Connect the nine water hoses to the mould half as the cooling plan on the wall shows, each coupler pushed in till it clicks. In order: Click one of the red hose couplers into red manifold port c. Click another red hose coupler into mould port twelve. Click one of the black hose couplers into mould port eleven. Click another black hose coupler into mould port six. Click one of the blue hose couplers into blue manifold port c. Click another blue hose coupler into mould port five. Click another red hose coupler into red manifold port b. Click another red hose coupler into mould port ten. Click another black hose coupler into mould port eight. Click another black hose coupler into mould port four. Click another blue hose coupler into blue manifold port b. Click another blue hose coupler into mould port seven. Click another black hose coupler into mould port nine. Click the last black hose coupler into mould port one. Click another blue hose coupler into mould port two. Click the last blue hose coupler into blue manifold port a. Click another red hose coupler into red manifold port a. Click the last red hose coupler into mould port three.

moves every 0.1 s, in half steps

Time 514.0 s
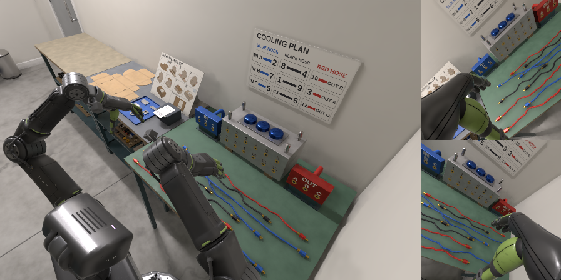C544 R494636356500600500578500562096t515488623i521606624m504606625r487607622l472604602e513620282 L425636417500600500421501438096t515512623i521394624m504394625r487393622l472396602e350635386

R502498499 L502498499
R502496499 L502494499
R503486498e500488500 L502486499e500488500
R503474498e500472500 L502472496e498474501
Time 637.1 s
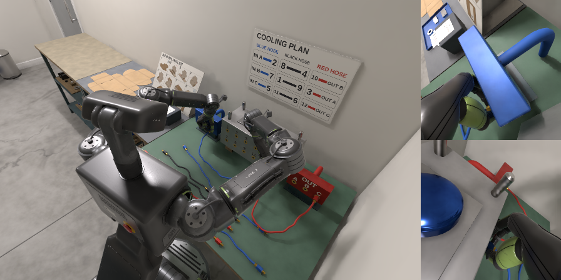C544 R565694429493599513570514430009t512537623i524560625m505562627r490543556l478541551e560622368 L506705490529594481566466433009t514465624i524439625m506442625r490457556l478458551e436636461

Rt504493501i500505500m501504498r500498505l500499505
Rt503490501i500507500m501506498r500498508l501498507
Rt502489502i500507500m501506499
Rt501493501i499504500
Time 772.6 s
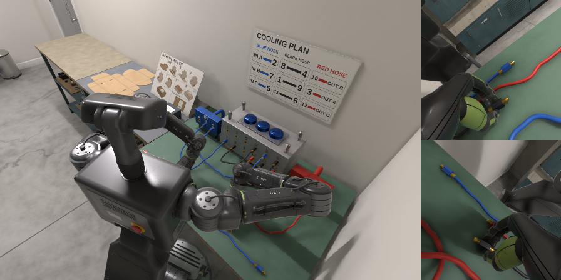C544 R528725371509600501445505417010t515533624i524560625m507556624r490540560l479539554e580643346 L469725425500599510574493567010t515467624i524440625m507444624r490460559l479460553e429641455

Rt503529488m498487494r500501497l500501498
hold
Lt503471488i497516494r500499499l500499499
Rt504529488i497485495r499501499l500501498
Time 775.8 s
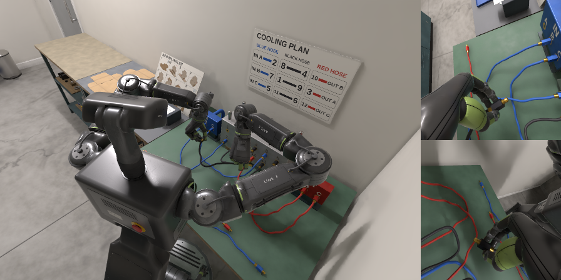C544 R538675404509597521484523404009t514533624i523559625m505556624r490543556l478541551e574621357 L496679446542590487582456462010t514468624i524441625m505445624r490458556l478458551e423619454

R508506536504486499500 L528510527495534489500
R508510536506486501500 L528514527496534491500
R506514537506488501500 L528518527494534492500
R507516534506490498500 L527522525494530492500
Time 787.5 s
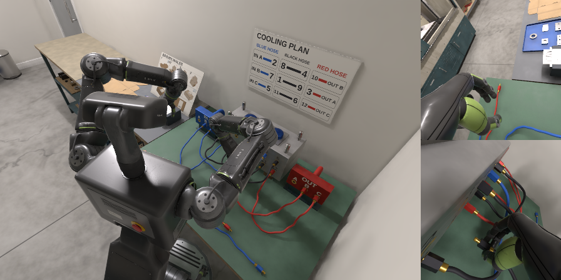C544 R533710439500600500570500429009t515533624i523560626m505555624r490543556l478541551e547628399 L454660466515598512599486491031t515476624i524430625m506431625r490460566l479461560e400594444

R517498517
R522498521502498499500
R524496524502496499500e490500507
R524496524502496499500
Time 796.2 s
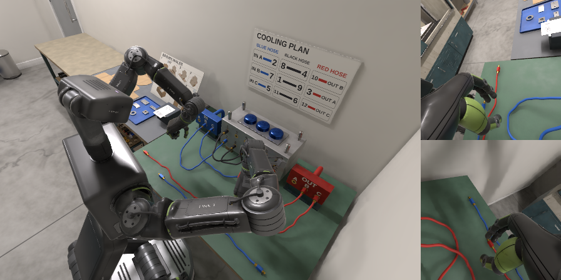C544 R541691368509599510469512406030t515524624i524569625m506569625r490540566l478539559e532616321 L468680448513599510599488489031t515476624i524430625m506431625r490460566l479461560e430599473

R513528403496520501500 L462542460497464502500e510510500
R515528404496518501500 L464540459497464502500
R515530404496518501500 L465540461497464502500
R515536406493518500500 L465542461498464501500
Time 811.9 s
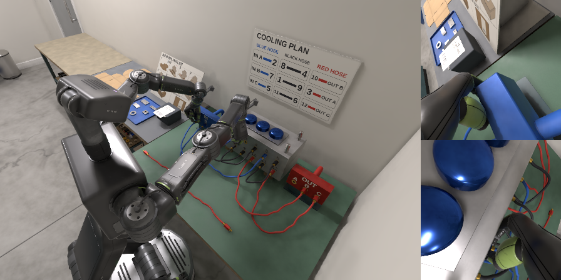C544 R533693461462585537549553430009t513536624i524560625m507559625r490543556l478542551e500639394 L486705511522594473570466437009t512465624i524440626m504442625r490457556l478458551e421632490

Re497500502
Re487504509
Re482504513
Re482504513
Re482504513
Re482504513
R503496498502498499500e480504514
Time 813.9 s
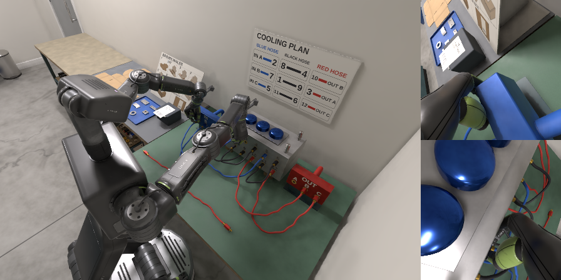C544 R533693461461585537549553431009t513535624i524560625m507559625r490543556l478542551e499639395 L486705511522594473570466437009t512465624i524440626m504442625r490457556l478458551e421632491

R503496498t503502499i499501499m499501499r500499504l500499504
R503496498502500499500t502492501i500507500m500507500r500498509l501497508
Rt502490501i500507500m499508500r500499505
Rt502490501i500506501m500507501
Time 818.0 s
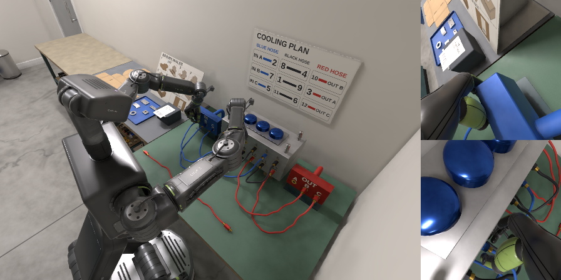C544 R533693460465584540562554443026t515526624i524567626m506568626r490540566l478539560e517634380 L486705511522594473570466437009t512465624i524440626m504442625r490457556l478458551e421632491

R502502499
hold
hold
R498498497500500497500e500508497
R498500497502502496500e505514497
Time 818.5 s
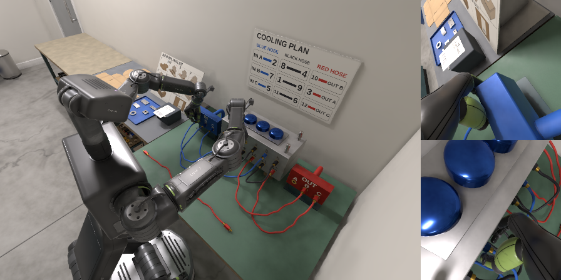C544 R533693460466585541563553443026t515526624i524567626m506568626r490540566l478539560e517635380 L486705511522594473570466437009t512465624i524440626m504442625r490457556l478458551e421632491

R498500497503502498500e506514491
R498498497505502497500
hold
hold
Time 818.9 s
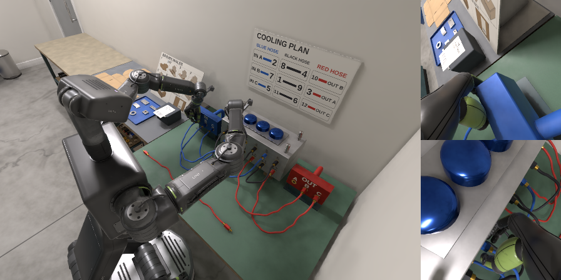C544 R533693460468584543563553443026t515526624i524567626m506568626r490540566l478539560e518637378 L486705511522594473570466437009t512465624i524440626m504442625r490457556l478458551e421632491

hold
R499500498t500505500i500494500m500494500
hold
R499498498500502500500t500505500i500494500m500494500
Rt499504500i500493500m500494500
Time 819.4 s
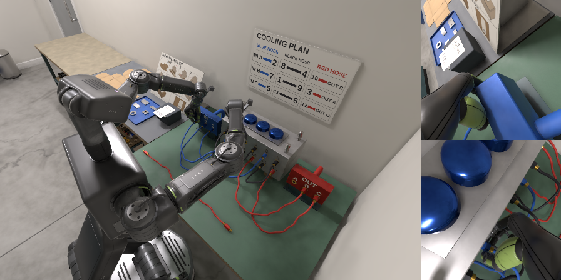C544 R533693460468584543563553443016t515530625i524562626m506562626r490540566l478539560e518637378 L486705511522594473570466437009t512465624i524440626m504442625r490457556l478458551e421632491

R499498498500500500500t499500500i500494500m500494500
Rt500499500i500499500m500494500
Ri499499499m500494500
Rt501508498i499493498m500497498
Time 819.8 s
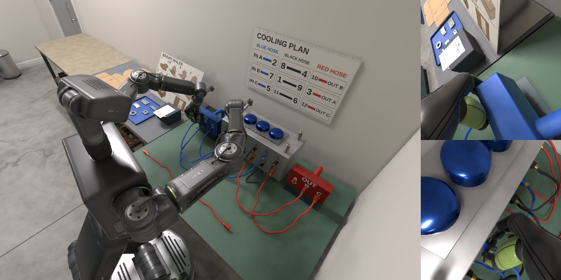C544 R533693460468584543563553443014t515530625i524560627m506557626r490540566l478539560e518637378 L486705511522594473570466437009t512465624i524440626m504442625r490457556l478458551e421632491

Rt501520494i498487496m499493496r500500498l501500498
Rt503530489i497482494m499489493r500500497
Rt503531488i496482493m499487493l501500497
Rt503530487i496481492m499486492r500500497l501500497
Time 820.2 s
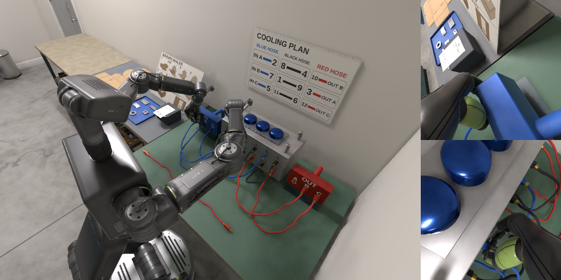C544 R533693460468584543563553443009t515533624i525559626m506556625r490540564l479539558e518637378 L486705511522594473570466437009t512465624i524440626m504442625r490457556l478458551e421632491

Rt503530487r500500497
Ri495480492l501500498
Rt503530487m499485492r500500497l500500498
R500496497498500501500
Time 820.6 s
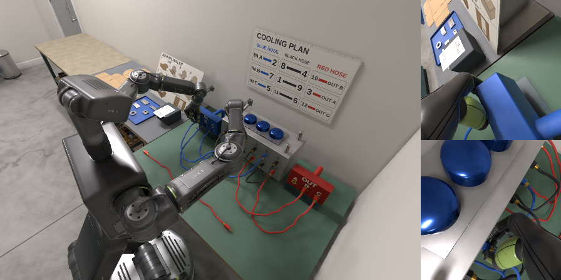C544 R533693460468584543562553443009t515533624i523559626m507556625r490540560l479539555e518637378 L486705511522594473570466437009t512465624i524440626m504442625r490457556l478458551e421632491

R500494497495500503500r500501497l500500498
R502494499496500505500
R502494499496502505500
R502494499t503531487r500501499l500501499
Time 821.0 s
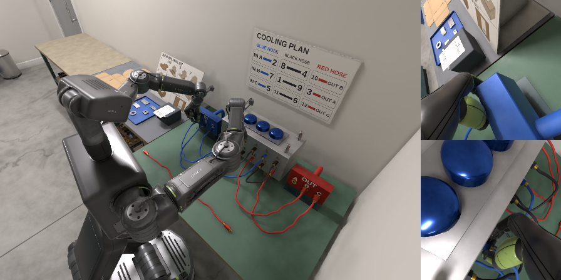C544 R533693460466585541560553440009t516533624i523558626m509556625r490541558l479539553e516637381 L486705511522594473570466437009t512465624i524440626m504442625r490457556l478458551e421632491

R502494499498500501500
hold
Ri497480492r499501499l500501499
hold
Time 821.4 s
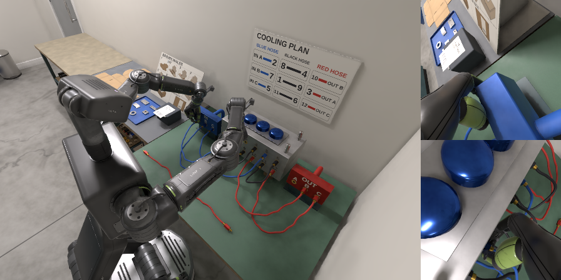C544 R533693460465585540560553440009t515533625i523558626m509556625r490541557l478540552e515637382 L486705511522594473570466437009t512465624i524440626m504442625r490457556l478458551e421632491

hold
hold
R502496499
R504496502500502500500
R506494505498504501500
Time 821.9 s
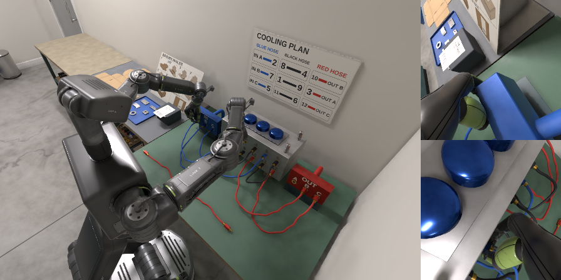C544 R533693460465585539560553439009t515533625i520558626m508556625r490542556l478541551e514637382 L486705511522594474570466437009t512465624i524440626m504442625r490457556l478458551e421632491

R509494509500506503500
R510494510
R510494510502502499500
R511494509
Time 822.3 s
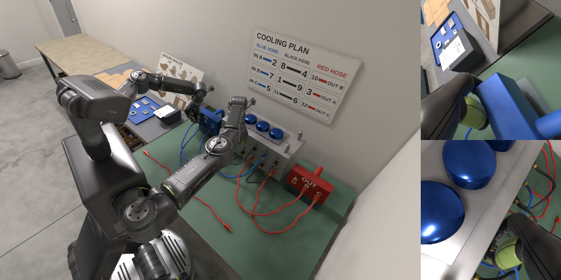C544 R533693461464585539557553437009t514533624i520558626m508556625r490542556l478541551e510638386 L486705511522594474570466437009t512465624i524440626m504442625r490457556l478458551e421632490

R512494511
R514494512
hold
hold
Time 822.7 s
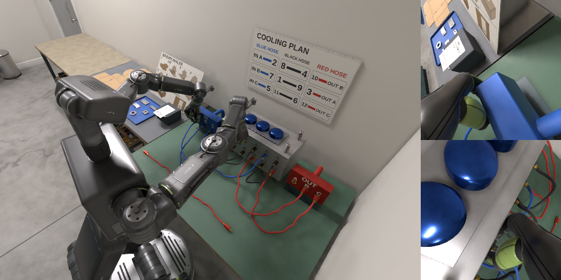C544 R534693461464585538557552437009t513533624i520558626m508556625r490542556l478541551e507638389 L486705511522594474570466437009t512465624i524440626m504442625r490457556l478458551e421633490

R506492505505498497500
R502492499507496495500
R499494496507496495500
R498494497505496497500
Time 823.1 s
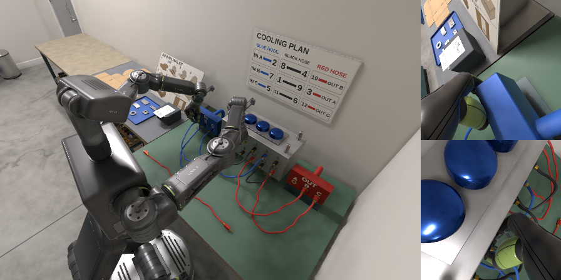C544 R534693461465585539559553439009t514533624i520558626m508556625r490542556l478541551e513638384 L486705511522594473570466437009t512465624i524440626m504442625r490457556l478458551e421632490

R498494497
hold
hold
R498498497500500500500 L499498498
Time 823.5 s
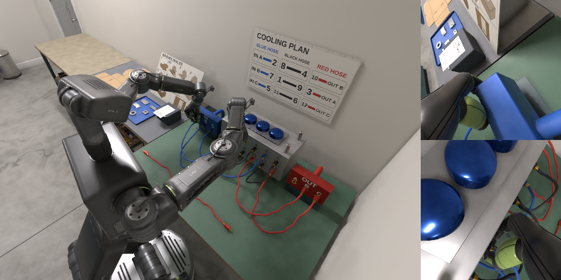C544 R533693461465585540560553440009t515533624i520558626m508556625r490542556l478541551e514637383 L486705511522594473570466437009t512465624i524440626m504442625r490457556l478458551e421632491

hold
hold
L500496497
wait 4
Rr500501499l500501499 Lt506471488
Rt503526490i501483494m497487494r500501500l500501500 Lt506475490i497514495m501513494r500500501l500501501
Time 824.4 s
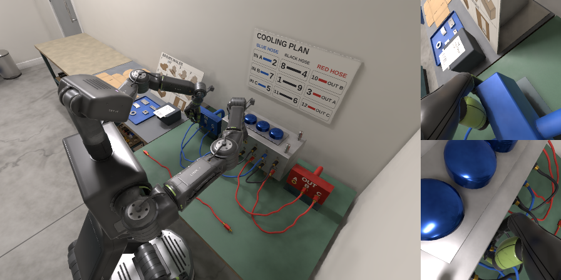C544 R533693461465585540560553440009t515533624i520558626m508556625r490542556l478541551e514637382 L486705511522594474570466437009t512465624i524440626m504442625r490457556l478458551e420632491

Rt501512496i502494497m498497497r500500503l500500503 L503496500t504490496i499504497m502503497r500501504
Rt500496500i502506499m498510500r500498508l501498507 Lt503506500i500494499m502492499r500502509l501503505
Rt500491500i500510500m499511500r500498506l501498507 Lt503510501i500491500m501489500l501502505
Rt499490500i501512499m500513500 L502496503t503512501i500491500m501489500r500501505
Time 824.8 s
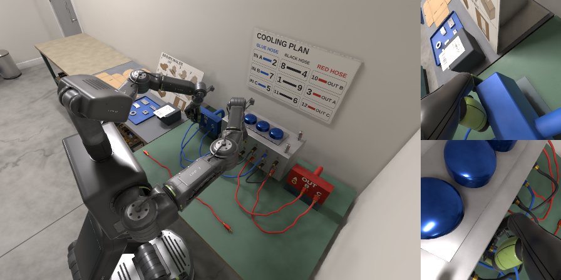C544 R533693461465585540560553440018t515530624i523563626m507563625r490541562l478540557e514637382 L486705511522594474570466437019t514469624i524436625m506435625r490459564l479461555e421632491

Ri501508499m500507500r500500502l501499503 Lt502510501i500492501r500500502
Rt500498500i500502499m500503500r500500502 Lt502507500m500499500r500500501l500500502
Rr500500502 Li500496500
R497490492502500499500m500499500r500500502 L497486495500498500500i500498500
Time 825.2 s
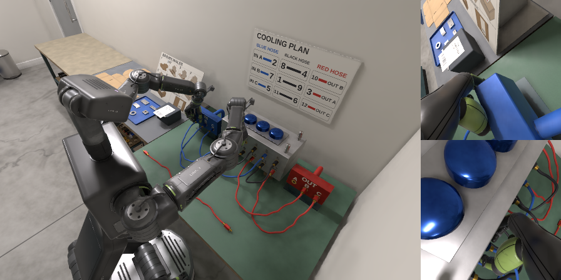C544 R533693461465585540560553440031t515524624i524570625m507570625r490540565l479539560e514637382 L486705511522594474569466437035t515479624i523428626m506430625r490459566l478461558e421632491

R491474487502502496500 L489470488503496500500t501498500i500500499l501500502
R481462477499508496500 L481452479506490501500t500491499i500505499m500502499r500500499l501500501
R467458467497512492500 L474440470507484503500t500484497i500508499m500505498r500500497l501499498
R457462457493518490500 L468430464506478508500t501479494i499511498m500508497l501500497
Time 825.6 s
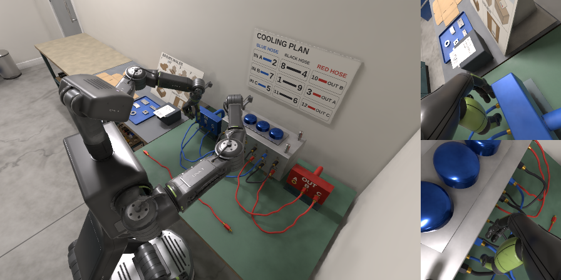C544 R530687457471586541559550437030t515524624i523569625m507569625r490540566l479539560e519632377 L483696508524595479574468441025t516472624i523432625m506432624r490459565l479461559e416627491

R451466451489524491500 L467428460506472513500t499500500i500499500m500500501r500500501l500500501
R450472450484526491500 L469434463505468514500t499511502i500496501m500496502l500500502
R451478451483526493500 L474444467503470515500t499514504i501494502l500500502
R455484456484524494500 L479456473502474513500l500500501
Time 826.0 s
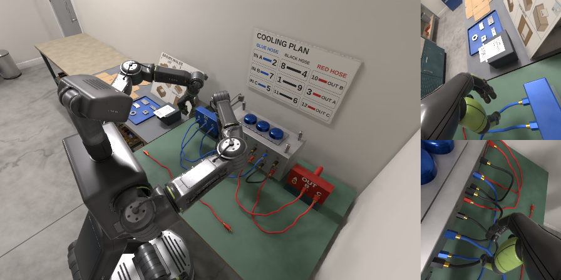C544 R521681448483591537551541424030t515524624i523569625m507569625r490540566l479539560e520627374 L477684501520597486586476455024t515471623i523432625m506433625r490459565l479461559e415621490

R459490463485522496500e489474505 L485466479500480510500e509476489
R468492469488518496500e486468508 L490480485499488506500e509480491
R476494476490512497500e487476506 L494490492
R484496484494506499500e492490506
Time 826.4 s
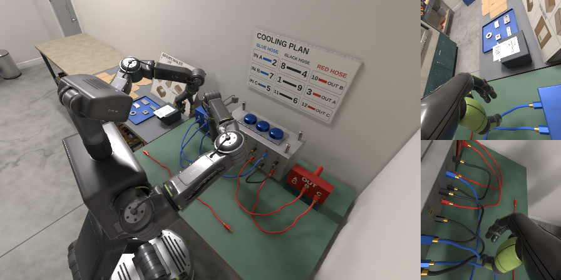C544 R514680440492595530540531414030t515524624i523569625m507569625r490540566l479539560e518621374 L474678498516598489592481466030t515476625i524431626m506431625r490459566l479461559e416617489

hold
R499498496498502501500
L500496497501500502500
hold
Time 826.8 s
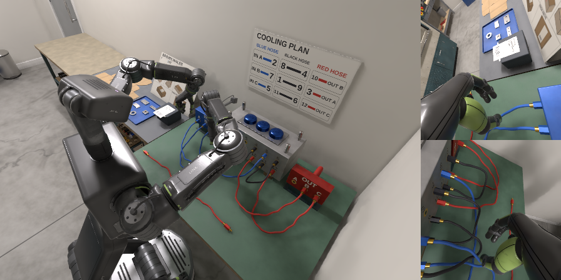C544 R513680439493596528538529412030t515524624i523569625m507569625r490540566l479539560e517621375 L474678498515598489592482466030t515476625i524431626m506431625r490459566l479461559e416617489

hold
B504497500
B515490499
B526483499
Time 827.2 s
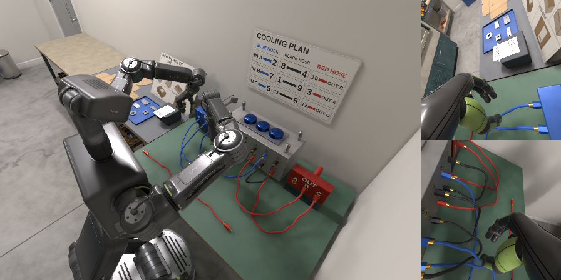C544 R514679439493596528538528412030t515524624i523569625m507569625r490540566l479539560e521621374 L475678498516598489592482466030t515476625i524431626m506431625r490459566l479461559e419617489

B534478499
B534477498
B527481499
B514490499
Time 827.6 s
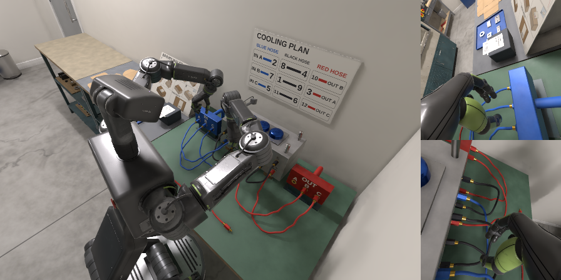C544 R535681439492596528537529412030t515524624i523569625m507569625r490540566l479539560e537621374 L496679498514598489592483466030t515476625i524431626m506431625r490459566l479461559e436617489

hold
hold
hold
hold
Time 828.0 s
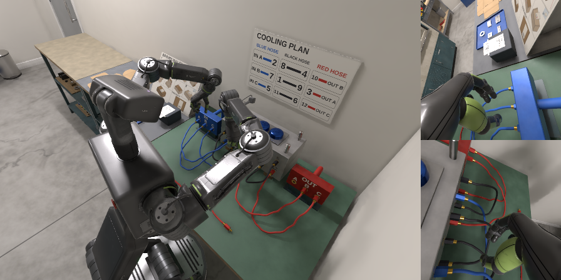C544 R531679439493596528538529412030t515524624i523569625m507569625r490540566l479539560e538620374 L493677498516598489592482466030t515476625i524431626m506431625r490459566l479461559e436617489

hold
hold
hold
hold
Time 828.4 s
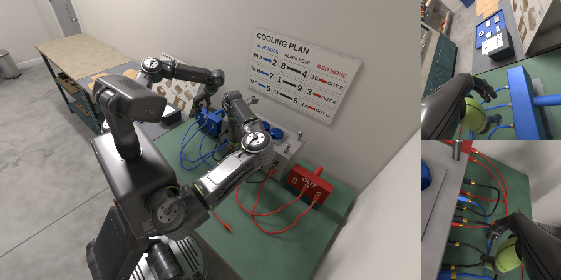C544 R534680439492596528537529412030t515524624i523569625m507569625r490540566l479539560e538621374 L496678498514598489592483466030t515476625i524431626m506431625r490459566l479461559e437617489

hold
hold
Re492486503
Re482462503
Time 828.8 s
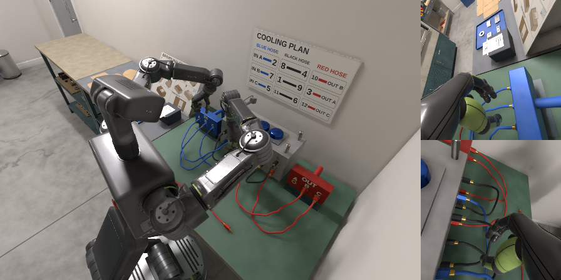C544 R533680439493596528538529412030t515524624i523569625m507569625r490540566l479539560e537619375 L495678499515598489592482466030t515476625i524431626m506431625r490459566l479461559e437617489

Re473448504
Re467446506
R498496497e464450508
R499494498e461454510
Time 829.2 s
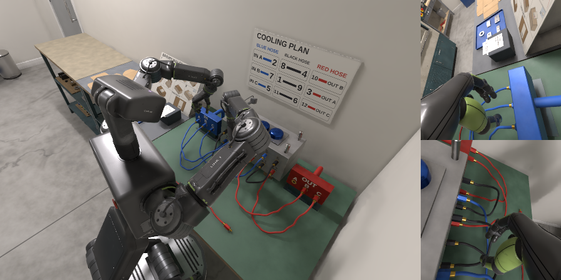C544 R533680439493596528537528412030t515524624i523569625m507569625r490540566l479539560e531608375 L495678498515598489592482466030t515476625i524431626m506431625r490459566l479461559e437617489

Re458458513
Re455462512
R500496497502500499500e458468513
Re474482508
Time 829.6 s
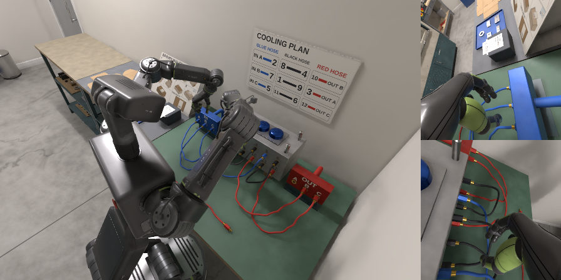C544 R533680439493596528537528412030t515524624i523569625m507569625r490540566l479539560e521599378 L495678498515598489592482466030t515476625i524431626m506431625r490459566l479461559e437617489

hold
hold
R497500478498506501500e510502490 L485498489500498500500
R493498459497516500500e523500477 L466498480500496500500
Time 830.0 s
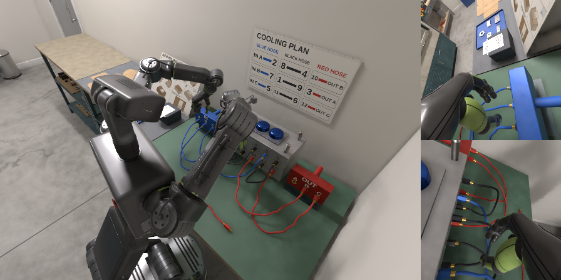C544 R533680438493596528536528411030t515524624i523569625m507569625r490540566l479539560e521598377 L494678498515598489592482466030t515476625i524431626m506431625r490459566l479461559e436617489

R491498438496524498500e533500467 L446496472503494500500
R491500428493530497500e541504461 L434498465503490500500
R496506425493534497500e547514462 L424504461501484502500
R501512428492536499500e550524463 L416512456501480502500
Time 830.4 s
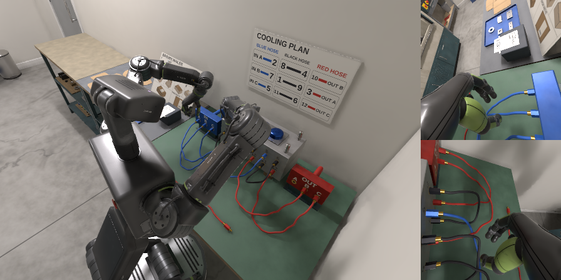C544 R532680424501597525517524404030t515524624i523569625m507569625r490540566l479539560e529598368 L480679491516598492595483473030t515476625i524431626m506431625r490459566l479461559e424617492

R508522435490538500500e550536467 L412518454502478503500
R515528441490538500500e550544470 L409520454503474505500
R512536438492536499500e551550464 L409524454503470505500
R505538431493536500500e549550458 L409528454503468505500
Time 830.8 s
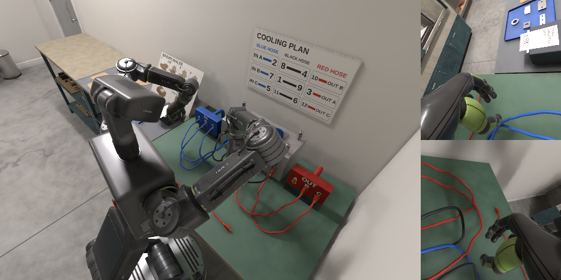C544 R534685412507598518493518402030t515524624i523569625m507569625r490540566l479539560e540606360 L463683484515599497598484488030t515476625i524431626m506431625r490459566l479461559e408621493

R491536421491534501500e539534451 L411532453503466505500
R478534410491534501500e528516449 L413534453503464505500
R468532405494530502500e521504443 L419538457503464505500
R462530404494528502500 L424542461503464505500
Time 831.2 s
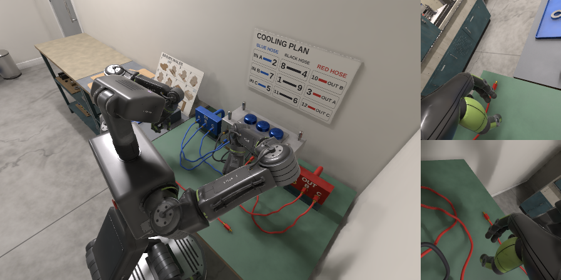C544 R530694392510599510466513407030t515524624i523569625m507569625r490540566l479539560e547611348 L442692474513599504598487516030t515476625i524431626m506431625r490459566l479461559e393629493

R462536404494526502500 L430546463502464506500
R464542410494526502500 L437548466502464506500
R470550419495524503500e522534451 L445550470502464506500
R475552430495522503500e524554454 L452552473502466506500
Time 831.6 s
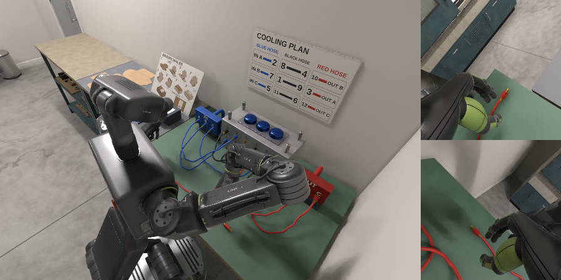C544 R523703373511599504449509415030t515524624i523569625m507569625r490540566l479539560e551615337 L428703467507599508590490542030t515476625i524431626m506431625r490459566l479461559e380638489

R483552444497518502500e524566454 L460550477502470506500
R490546458497514502500e518558466 L469544483502474506500
R494536470498510501500e509538479 L478534489501480504500
R495526482498506501500e507530485 L484524491501486502500
